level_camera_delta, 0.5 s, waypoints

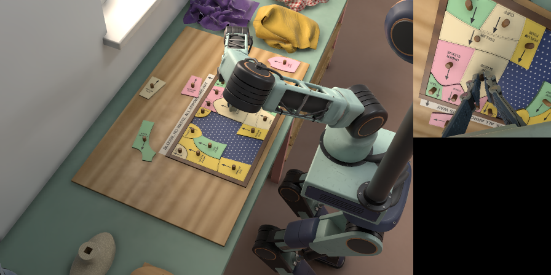R 89 1181 1032, 0 100 -1, 22 -1 -98, 11. Base. Camera 1220, 0 80 60, 100 0 0

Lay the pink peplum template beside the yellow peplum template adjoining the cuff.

R500500500500500500517
